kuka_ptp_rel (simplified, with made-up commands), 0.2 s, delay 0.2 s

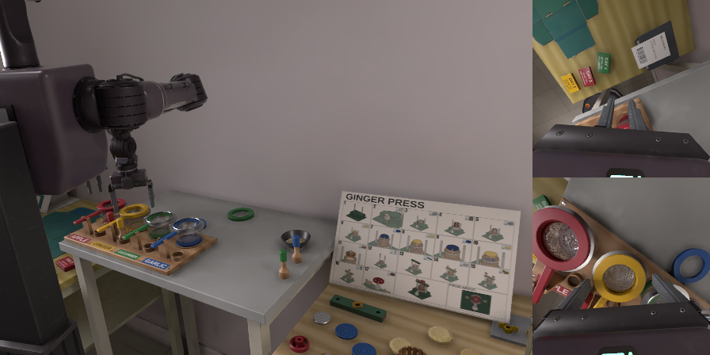R joints 87 7 -109 92 -71 -4 153, 408 26 97, 0 0 -100, 38 -93 0, 110. L joints 100 41 -124 93 -62 6 3, 502 245 112, -1 0 -100, 68 -74 0, 24. Torso joints 914. Base. Camera -748 -776 636, 91 26 -33, 25 -97 -7

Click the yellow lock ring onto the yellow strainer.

R: PTP_REL {A1 -0.01, A2 0.07, A3 -0.02, A4 0.05, A5 0.02, A6 -0.03, A7 -0.02}
R: GRIP(72.8)
